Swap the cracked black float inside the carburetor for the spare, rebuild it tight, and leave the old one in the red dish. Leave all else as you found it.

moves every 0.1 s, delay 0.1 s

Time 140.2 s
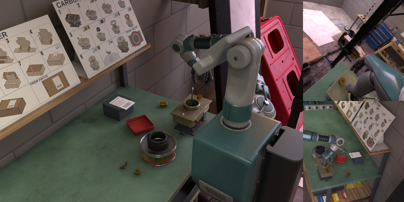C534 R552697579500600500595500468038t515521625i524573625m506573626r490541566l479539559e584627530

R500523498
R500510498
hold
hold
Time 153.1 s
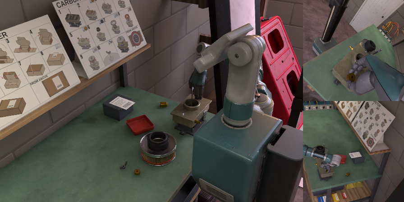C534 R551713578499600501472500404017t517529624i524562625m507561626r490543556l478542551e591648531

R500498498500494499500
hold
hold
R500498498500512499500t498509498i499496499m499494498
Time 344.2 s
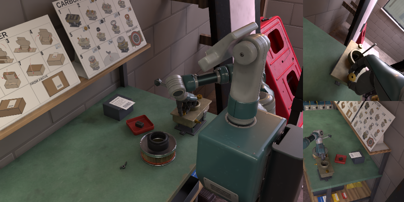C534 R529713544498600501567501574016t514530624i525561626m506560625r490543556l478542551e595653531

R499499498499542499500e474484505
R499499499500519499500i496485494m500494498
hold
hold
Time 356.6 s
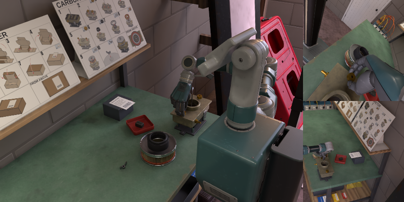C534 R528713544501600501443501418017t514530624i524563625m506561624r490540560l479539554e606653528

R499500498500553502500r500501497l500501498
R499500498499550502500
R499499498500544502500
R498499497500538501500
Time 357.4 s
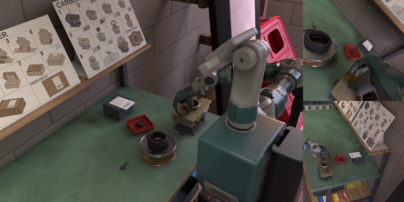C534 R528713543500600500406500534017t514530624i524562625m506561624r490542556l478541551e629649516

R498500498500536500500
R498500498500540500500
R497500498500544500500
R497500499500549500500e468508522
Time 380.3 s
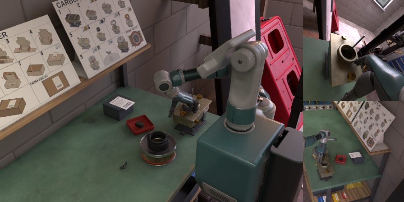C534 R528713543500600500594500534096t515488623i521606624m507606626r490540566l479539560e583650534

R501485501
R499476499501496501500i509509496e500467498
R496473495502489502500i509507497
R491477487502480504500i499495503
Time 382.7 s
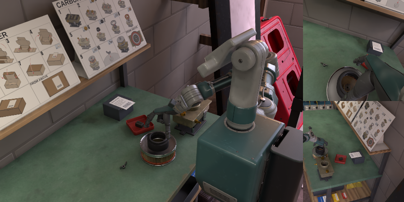C534 R498712508475593473424499565096t515488623i524606624m506606625r490540566l479539560e607648528

hold
R500501499
R500506499
R501513500
R501516500
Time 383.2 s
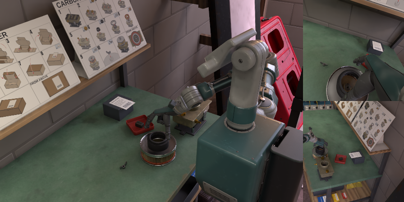C534 R498714509475593473424499566096t515488623i524606624m506606625r490540566l479539560e606648528

R501517499
R500516499
R500515499
R500509498
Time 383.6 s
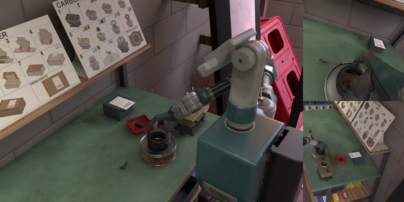C534 R499721509475593472424499566096t515488623i524606624m506606625r490540566l479539560e605650529

R500503498
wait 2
Rt500505501i500495501m500495500
hold
Rt500505501i500494501
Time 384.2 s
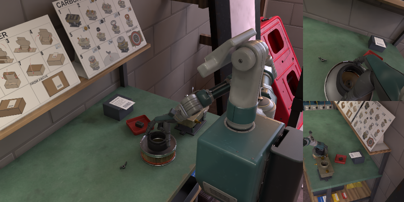C534 R499723509475593473424499566096t515489623i524604625m506605625r490540566l479539560e604651529

Rt500507501i500495500m500495500
Ri500495500
Rt500501500i500501500m500495500
Rt500506501i500497501m500498500
Rt501521502i499489502m500491500r500500498l500501498
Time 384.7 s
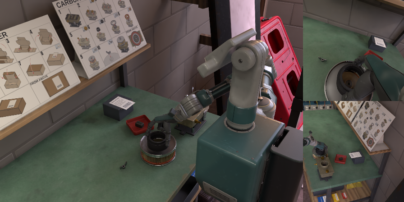C534 R499723509475593473424499566090t515494624i524599625m506599625r490540566l479539560e604651529

Rt501536501i499482502m500484500r500500497l500500497
Rt502540499i499480501m500481499r500500497l501500497
R500494499m500480499r500500497l501500497
R500482499i498480501r500500497
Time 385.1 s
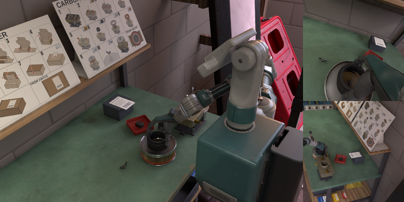C534 R499723509475593473424499566086t515497625i524598626m506599625r490540563l479539557e604651529

R501467499r500500497l500500498
R503456500r500500497l500500498
R509453507
R517458519r500501497l500501498
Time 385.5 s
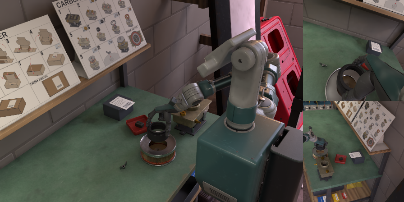C534 R500708510475593473424499566086t515497625i524598625m506599625r490540559l479539554e608648528

R524465529
R528471534500499500500
R529474535r499501499l500501499
R529475535
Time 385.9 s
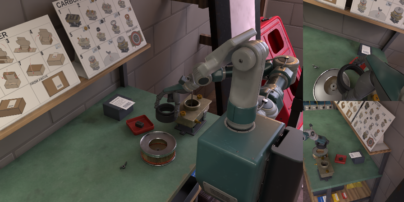C534 R510694523475593472424499565086t515497625i524598625m506599625r490541557l479540552e622648520

R530475536e520509484
R530474536t501538498r500502499l500501499e515509487
R530474535e510507490
R529475535e506505493
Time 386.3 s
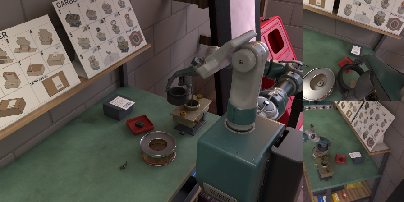C534 R523683540475593472424499565086t515497625i524598625m506599625r490542556l478542551e631651514

R529479536e504504496
R530485537
R527501532
R518526521
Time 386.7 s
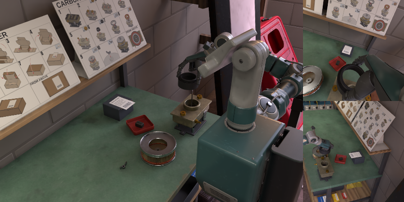C534 R535675556475593472424499565086t515497625i524598625m506599625r490543556l478542551e633653512

R509544510
R503550503
R500544500
R500534499
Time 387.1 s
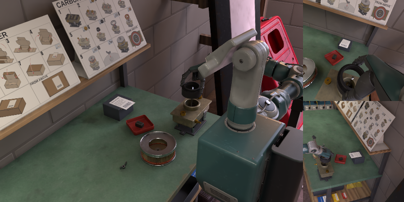C534 R539694561475593472424499565086t515497625i524598625m506599625r490543556l478542551e635654510

R500522498
R500509498
hold
hold
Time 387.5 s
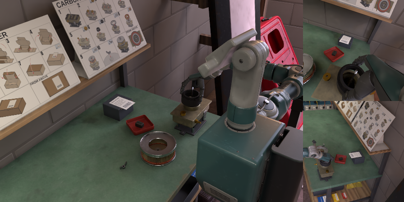C534 R539702561475593472424499565086t515497625i524598625m506599625r490543556l478542551e636654510

R500499498
hold
R501499497501500499500
R501499495502500499500e501505498
R501501494502500499500
R501503496501500499500
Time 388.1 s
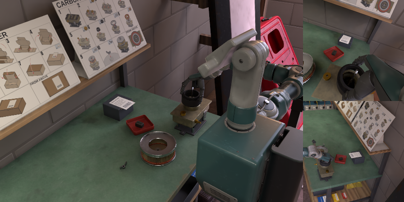C534 R539702560476593473424499565086t515497625i524598625m506599625r490543556l478542551e636655509

R501505497
R500505498
R500504498
hold
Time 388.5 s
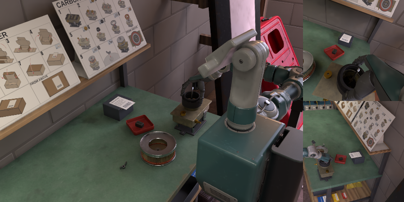C534 R539704560477594474424499565086t515497625i524598625m506599625r490543556l478542551e636655509

hold
hold
R500504498
R500508499
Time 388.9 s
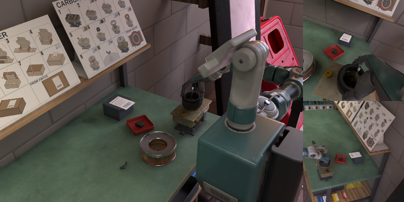C534 R539705560477594474424499565086t515497625i524598625m506599625r490543556l478542551e636655509

R500509499
R500507499
R500504499
hold
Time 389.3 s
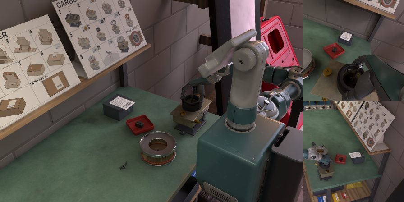C534 R539709560477594474424499565086t515497625i524598625m506599625r490543556l478542551e636655509

hold
R500499498t502528501i499485502m500485500
Rt500510501i500495501m500495500
Rt500499500i500501500m500501500
Rt500499500i500501500m500501500
Rt500499500i500502500m500502500
Rt500499500i500502500m500502500
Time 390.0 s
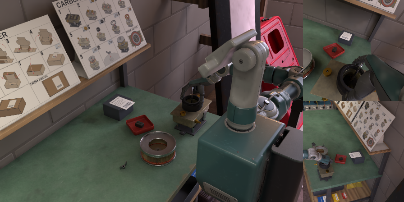C534 R539709560477594474424499565092t515494624i524600625m506601625r490543556l478542551e636655509

Rt500495499i500505499m500505500r500499501l500499501
Rt501494499i500505499m500505500r500499502
Rr500498506l501498505
Rr500499504l501499504
Rl501499506
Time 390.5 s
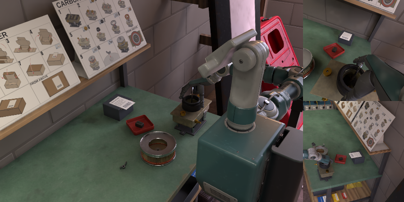C534 R539709560477594474424499565096t515488623i524606624m506606625r490541560l478540554e636655509

Rr500498503
R500498498r500498503l500499504
R500492498r500499503l500500502
R500485498r500500502
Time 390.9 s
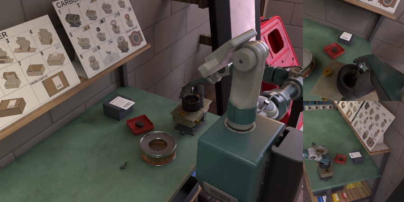C534 R539709560477594474424499565096t515488623i524606624m506606625r490539564l478539559e636655509

R501483498
R501484498r500501501
R500491498r500501501
hold
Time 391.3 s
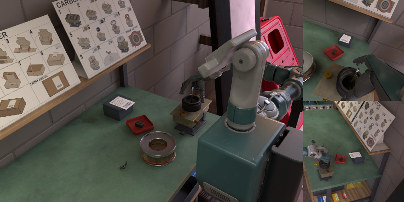C534 R540702560477594474424499565096t515488623i524606624m506606625r490540565l478539560e636655509

hold
R500499498
R500497498t500503501i499497501m500497500
R500487498t500508501i499492501m500492500
R498476497501500499500t500512501i500487501m500488500
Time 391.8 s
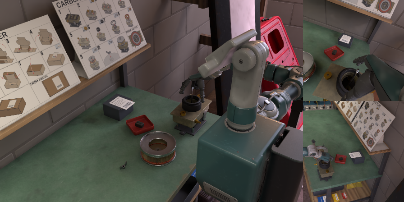C534 R540702560477594474424499565096t515488623i524605624m506606625r490540566l478539560e636655509

R487477489501500497500t499512500i500488500m500488500
R473485480501499494500t499511500i500489500m500488500
R462498474501499492500t500512500i500489500m500488500
R458510472501499491500t500514500i500489500m500488500
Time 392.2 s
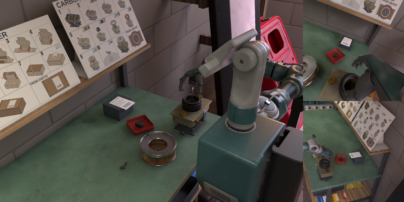C534 R534694556481595475423502564072t515503624i523590626m506591625r490540566l478539560e633653512

R457516471501499490500t500513500i500489500m500488500
R457516470501499491500t500511500i500488500m500488500
R457516470501499491500t500509500i500489500m500489500e456484524
R458516470501499491500t500503500i500494500m500495500e452480522
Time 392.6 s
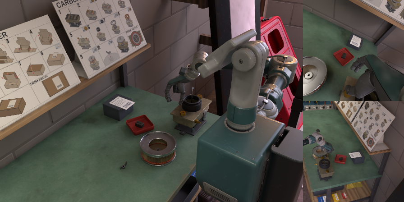C534 R516700544496597476423512563042t515518624i524575626m506575625r490540566l478539560e619647523

R458515470502499491500t500503500i500497500m500497500e445484520
R458516470502499491500i500498499e442487516
R458517470501500491500t501513497i499493498m500493498r500500498l501500498
R459516471501500491500t500502500i500499500m500499500r500500501l501500500
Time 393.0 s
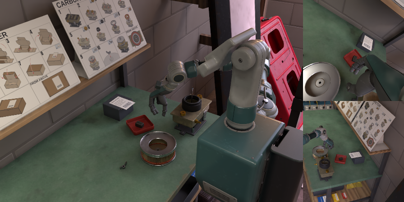C534 R499707532510597479425521562030t515523624i523568625m506569625r490540566l478539560e594639531

R463520473501499492500i500502500r500500501
R470526478501499494500i501504501m500503501l500500501
R483527487500500496500
R495523495500500499500
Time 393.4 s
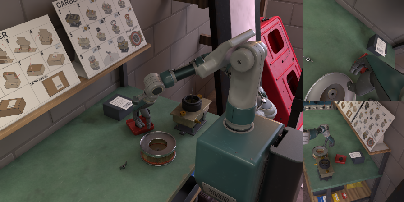C534 R483716521522595480428530562027t515526624i523567625m506568625r490540566l479539560e569639533

R501513499
hold
hold
hold
